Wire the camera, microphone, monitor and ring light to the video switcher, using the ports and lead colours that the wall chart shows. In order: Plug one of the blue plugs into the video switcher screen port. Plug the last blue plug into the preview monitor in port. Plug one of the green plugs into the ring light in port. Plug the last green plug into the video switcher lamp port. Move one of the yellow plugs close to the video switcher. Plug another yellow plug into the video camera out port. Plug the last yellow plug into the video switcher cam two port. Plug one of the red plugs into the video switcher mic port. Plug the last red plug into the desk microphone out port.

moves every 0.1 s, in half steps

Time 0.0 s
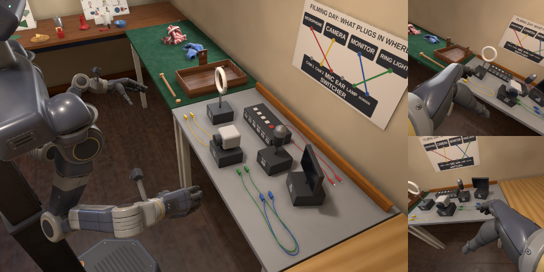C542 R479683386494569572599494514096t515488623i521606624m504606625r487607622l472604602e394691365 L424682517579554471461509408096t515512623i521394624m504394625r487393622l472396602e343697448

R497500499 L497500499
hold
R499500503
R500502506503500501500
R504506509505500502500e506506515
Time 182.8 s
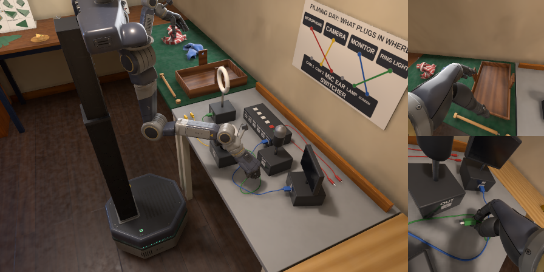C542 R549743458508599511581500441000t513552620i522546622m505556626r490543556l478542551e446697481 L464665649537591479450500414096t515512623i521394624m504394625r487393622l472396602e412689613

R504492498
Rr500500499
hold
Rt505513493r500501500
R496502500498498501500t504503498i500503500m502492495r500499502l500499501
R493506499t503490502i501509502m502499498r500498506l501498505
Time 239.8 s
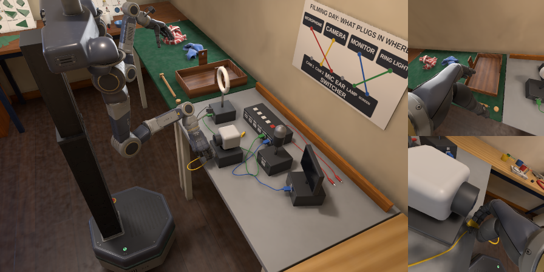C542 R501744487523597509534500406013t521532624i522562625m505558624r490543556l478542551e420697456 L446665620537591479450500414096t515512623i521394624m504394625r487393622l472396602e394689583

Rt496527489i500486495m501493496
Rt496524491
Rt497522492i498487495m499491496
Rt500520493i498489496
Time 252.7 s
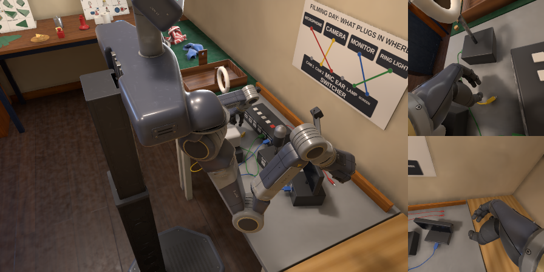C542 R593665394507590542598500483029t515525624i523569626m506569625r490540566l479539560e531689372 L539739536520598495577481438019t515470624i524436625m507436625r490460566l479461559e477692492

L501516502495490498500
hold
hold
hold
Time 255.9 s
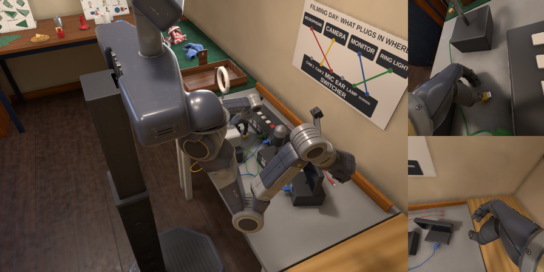C542 R593665394507590542598500483029t515525624i523569626m506569625r490540566l479539560e531689372 L545750532523597493580477444019t515470624i524436625m507436625r490460566l479461559e482690492

L503500497
hold
hold
hold
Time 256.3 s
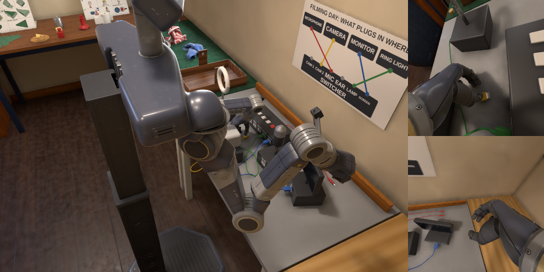C542 R593665394507590542598500483029t515525624i523569626m506569625r490540566l479539560e531689372 L546750532522597493580478444019t515470624i524436625m507436625r490460566l479461559e483690492

hold
L497500499500502500500t500502500i500499500m500499500
L501498497503514503500e497500508
L506498493504524505500i500499500
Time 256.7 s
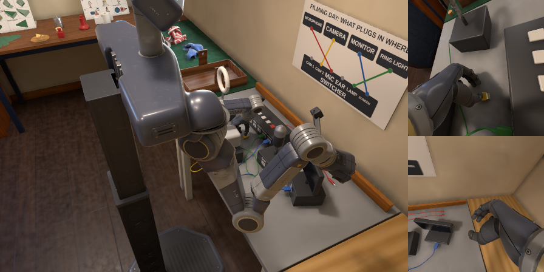C542 R593665394507590542598500483029t515525624i523569626m506569625r490540566l479539560e531689372 L546750531521597493577479440021t515471624i524436625m507435625r490460566l479461559e482690493

L506498493504528505500
L505498491506528504500
L507498491508518503500
L510500487508506503500
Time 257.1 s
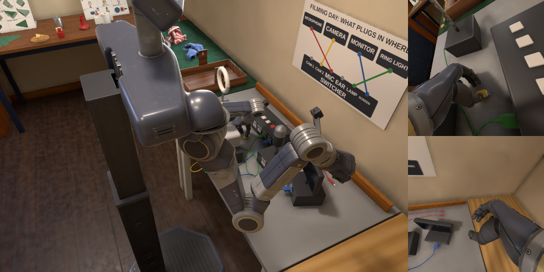C542 R593665394507590542598500483029t515525624i523569626m506569625r490540566l479539560e531689372 L548750529517598494566484426022t515472624i524435625m507435625r490460566l479461559e481691492

L509502490512498508500
L507506491515496511500
L504508494516498513500
L500508496513498512500
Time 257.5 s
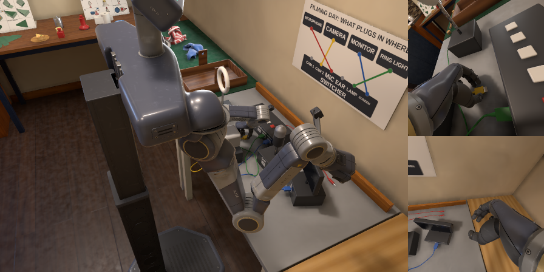C542 R593665394507590542598500483029t515525624i523569626m506569625r490540566l479539560e531689372 L549751528509599505567497426022t515472624i524435625m507435625r490460566l479461559e487688492

L497508499
L496508502500500500500
L498508501
Lm500499501
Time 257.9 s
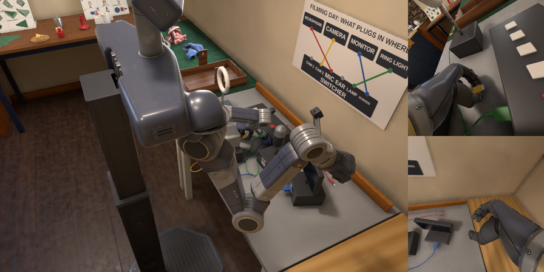C542 R592665394507590542598500483029t515525624i523569626m506569625r490540566l479539560e531689372 L549752528506599508568501426022t515472624i524435625m506436624r490460566l479461559e489687492

hold
hold
L493502499505512491500t500496500i500505500m500503501
L490498496510522483500
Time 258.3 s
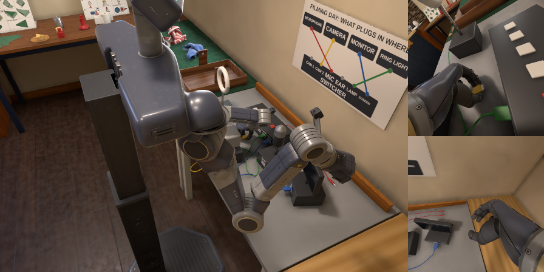C542 R593665394507590542598500483029t515525624i523569626m506569625r490540566l479539560e531689372 L549752528509599509565501424020t515471624i524436625m506436625r490460566l479461559e486689491

L490498496508516488500t500496500i500505500m500504501
Lt501500500i500501500m499500500
L497500499t502485495i498507497m500506497r500500499l500500499
Lt503469487i497514494m499513493r500500497l500500497
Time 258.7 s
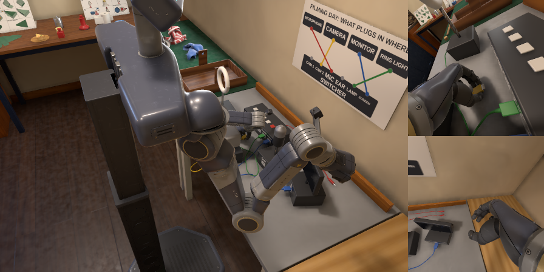C542 R593665394507590542598500483029t515525624i523569626m506569625r490540566l479539560e531689372 L548751527514598512560501420016t515470624i524439625m506438625r490460566l479461559e480692490

Lt505460480i496520491m499518490
Lm499518491r500500497l501499497
Lt504464482r500500497l501499498
L497490499t503468486i500519493m500515494l501499498
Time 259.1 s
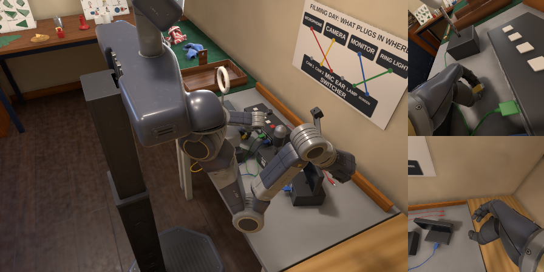C542 R593665394507590542598500483029t515525624i523569626m506569625r490540566l479539560e531689372 L548751527515598512560501420013t515468624i521439625m506439624r490460562l479460555e480692490

L497480499t502472488i500517494m499513494r500500497l500500498
L498472501t502474490i499515495m499512495l500500498
L496468502t502476490i497513495r500499497l500500498
L498476501t502477491i498513495m500511495l500499498
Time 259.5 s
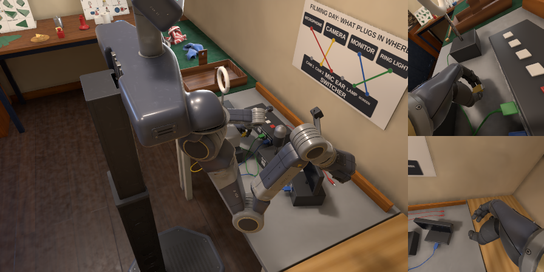C542 R593665394507590542598500483029t515525624i523569626m506569625r490540566l479539560e531689372 L548746527515598512560501420014t515468624i523439625m506439625r490460559l479460553e479692490

Li498512495r500499498
L498498501t501478492r500499499l500499499
Li498511496m499510495r500499499l500499499
Li499512496
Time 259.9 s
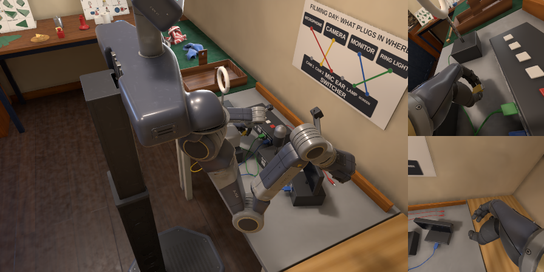C542 R593665394507590542598500483029t515525624i523569626m506569625r490540566l479539560e531689372 L549745527515598512560501420014t514469624i523440625m506439625r490459557l478459551e479692490

L496504500503502497500t504466484i498518493m499516492r499498499
L496510500504502494500t505463482i497520492m499518491
L496516500506504489500t505461481i496520492m499519491
L496522500509504485500
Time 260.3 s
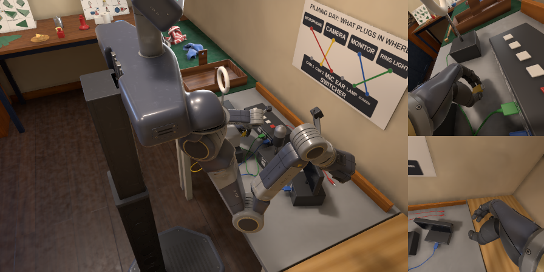C542 R593665394507590542598500483029t515525624i523569626m506569625r490540566l479539560e531689372 L548747527519597514558500419014t514468624i524440625m505439624r490457556l478458551e477693489

L494524500508504488500
L496518500507502491500t504465484i497518492m500517491
L497510499t502483494i498509497m500508496
L497502499t500501500i499500500m499500500
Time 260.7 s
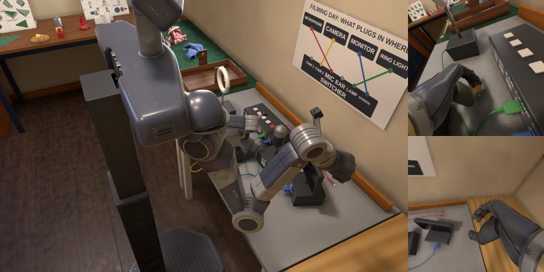C542 R593665394507590542598500483029t515525624i523569626m506569625r490540566l479539560e531689372 L548751527526595519557501418014t514468624i525440625m506439625r490457556l478458551e473694488

Lt500502500i499498500m499498500
Lt500502500i500497500m500497500
Lt500502500i500496500m500497500
hold
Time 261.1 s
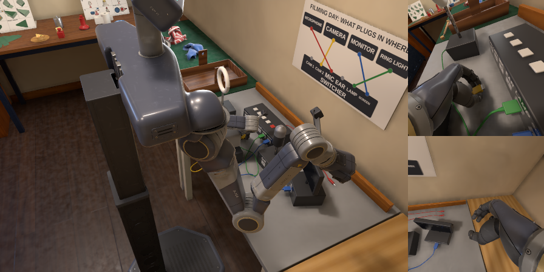C542 R593665394507590542598500483029t515525624i523569626m506569625r490540566l479539560e531689372 L548751527526595519557501418020t514471624i524437625m505435625r490457556l478458551e473694488

L498500501r500501501l500501501
Lt501501500i500499500m501500500r500500503l500500503
L495498498501500497500t501500500r500500504l501502505
L490498496503500497500r500500504
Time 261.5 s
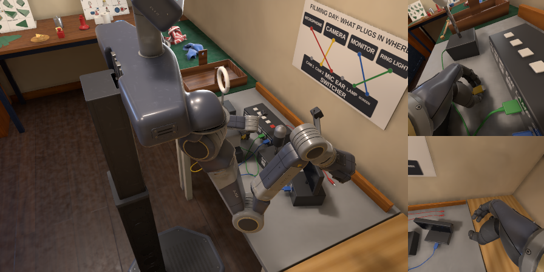C542 R593665394507590542598500483029t515525624i523569626m506569625r490540566l479539560e531689372 L548751527527594519557500418023t514473624i524435626m506435625r490457559l478459554e472694488

L490500496r500500503l500500502
Lr500502504l500500502
hold
Lr500502504l500500502
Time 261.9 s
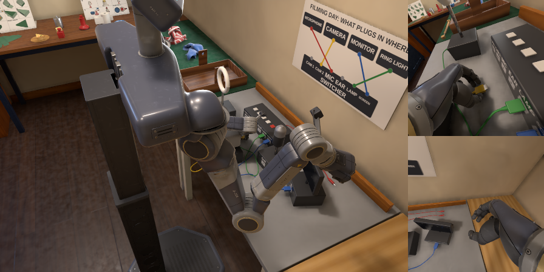C542 R593665394507590542598500483029t515525624i523569626m506569625r490540566l479539560e531689372 L547751527527594520557501418023t515473624i524434626m506435625r490459564l478460557e471695487

Lr500500502
Lr500500501l501500501
Lm500499501
L498500501497506503500
L501504502493510509500t500499500i500502500m500501500l500501501
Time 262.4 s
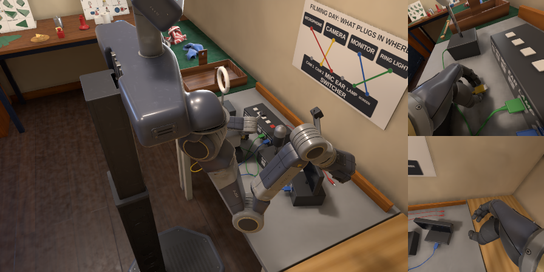C542 R593665394507590542598500483029t515525624i523569626m506569625r490540566l479539560e531689372 L547751527527595519555501417023t515473624i524434626m506435625r490460566l479460558e471695487

L501504502494508507500t500496500i500506500m500505500
L500504500497504503500t500496500
Lt500496501i500506500
Lt501497499i500502499m500501500
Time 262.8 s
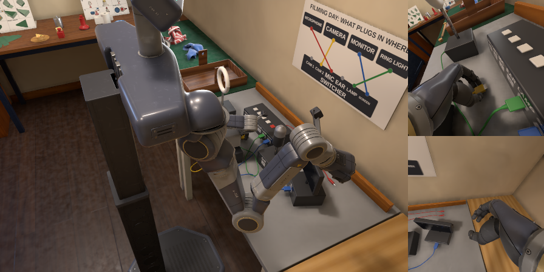C542 R593665394507590542598500483029t515525624i523569626m506569625r490540566l479539560e531689372 L547751527523596516552501415017t515471625i524439626m506438625r490460566l478461559e472695488

Lt502481493i498509496m500507496r500500498l501500499
Lt504466485i497516493m499514493r500500497l501500497
Lt505461480i496520491m499518491
Lt505463481r500500497l501500497
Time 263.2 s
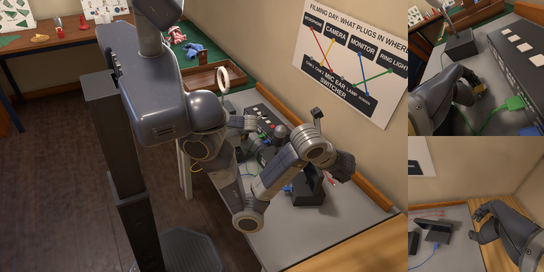C542 R593665394507590542598500483029t515525624i523569626m506569625r490540566l479539560e531689372 L547751527523596515552501415014t515468624i523439625m506439624r490460563l479461557e472695488

Lt505463481i497521491r500500497
Ll501499498
Li498522491r500500497l500500498
hold
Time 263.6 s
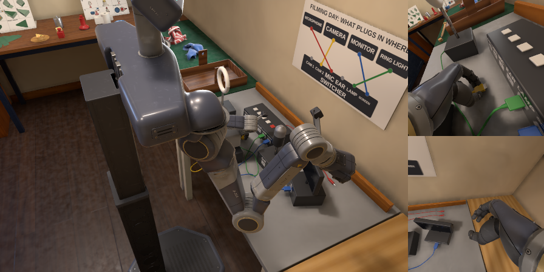C542 R593665394507590542598500483029t515525624i523569626m506569625r490540566l479539560e531689372 L547751527524596515552501415013t515467624i522439625m508439624r490460560l479460554e472695488

Lr500499497l500500498
hold
hold
L498492501498500501500t504468486i500519493m498515494r500499499l500499499
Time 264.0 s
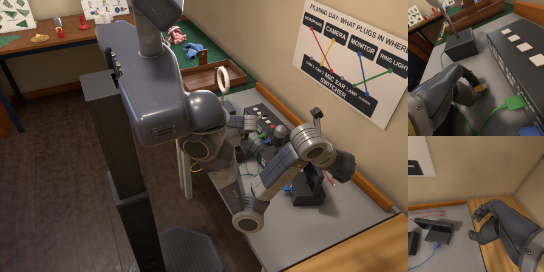C542 R593665394507590542598500483029t515525624i523569626m506569625r490540566l479539560e531689372 L547751527523596515552501415013t515467623i521439625m507439624r490459557l479460552e472695488

L501478502497502503500t503472488i500517493m498513495r500499499
L504466505496502506500t502477492i500515495m498511496l500499499
L504464505493502509500t501484495i499510497m499508497r500499499l500499499
L502476504t502484495
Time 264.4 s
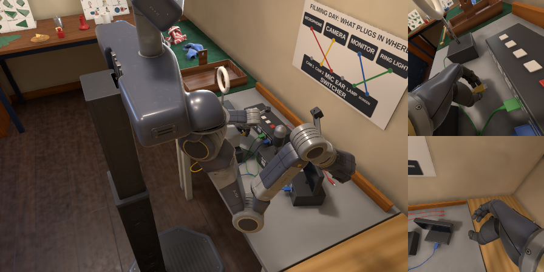C542 R593665394507590542598500483029t515525624i523569626m506569625r490540566l479539560e531689372 L548745527519598511551500414015t514469624i524440626m506438625r490458556l478459551e474694489

L498490501499500503500i499508497m500507497r499499499
Lt502484495
hold
hold
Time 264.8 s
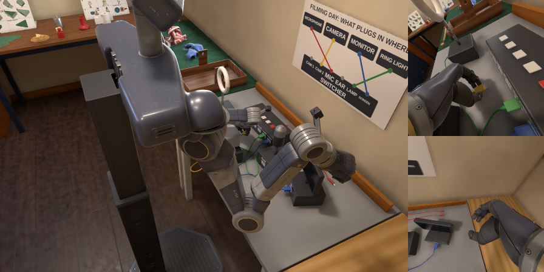C542 R593665394507590542598500483029t515525624i523569626m506569625r490540566l479539560e531689372 L548744527518598511551500414015t514469624i524440625m506438625r489457556l478458551e474694489

L499496509498500501500t502485495
L499494520499502503500
L501492539498502505500
L502492558497502508500i499507498
